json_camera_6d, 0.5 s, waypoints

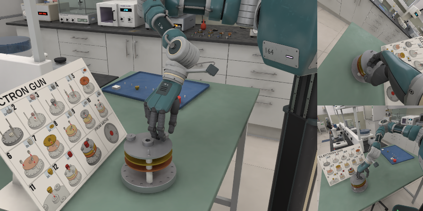R 20 73 818, 2 91 41, -60 34 -72, 31, tips 16 24 125, 23 70 125, 6 70 125, -10 40 66, -21 39 60. Base. Camera 523, -1 -91 -41
{"arm": {"position": [0.020, 0.073, 0.818], "rotation": [0.800, 0.232, -0.554, -0.600, 0.340, -0.724], "gripper": 0.031, "thumb": [0.016, 0.024, 0.125], "index": [0.023, 0.070, 0.125], "middle": [0.006, 0.070, 0.125], "ring": [-0.010, 0.040, 0.066], "little": [-0.021, 0.039, 0.060]}, "base": [0.000, 0.000, 0.000]}

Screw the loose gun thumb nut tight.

{"arm": {"position": [0.017, 0.073, 0.817], "rotation": [1.000, -0.024, 0.009, 0.018, 0.404, -0.914], "gripper": 0.031, "thumb": [0.015, 0.024, 0.125], "index": [0.024, 0.070, 0.125], "middle": [0.006, 0.070, 0.125], "ring": [-0.010, 0.040, 0.066], "little": [-0.021, 0.039, 0.060]}, "base": [0.000, 0.000, -0.001]}
